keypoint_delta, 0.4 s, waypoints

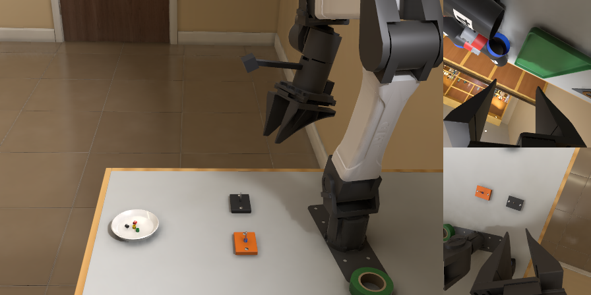R 109 465 840, -24 95 -21, -53 5 84, 32. L 121 466 49, -80 59 7, 10 26 -96, 75. Camera 1413, 2 51 86, 100 -4 0

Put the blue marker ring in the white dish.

R452505452568512537534510503
